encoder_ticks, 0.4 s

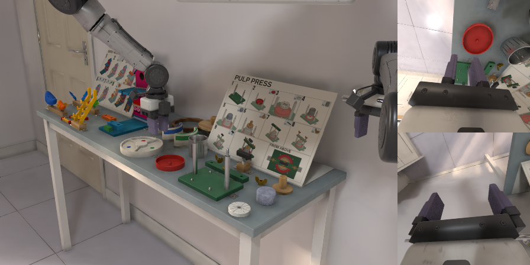R joints -38 2 0 142 0 -105 34, 157 -248 248, -1 -4 -100, 54 84 -4, 94. L joints 48 65 -106 105 49 -46 -57, 301 378 143, -1 0 -100, 89 -46 0, 28. Torso joints 730. Base. Camera -732 -133 549, 88 32 -34, 34 -94 0
1619,2076,2049,3659,2044,858,2435,94,2594,2783,836,3243,2602,1519,1397,28,730,0,0,2048

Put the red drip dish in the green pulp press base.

1619,2076,2049,3659,2045,859,2435,94,2532,2682,816,3074,2589,1617,1402,28,730,0,0,2048
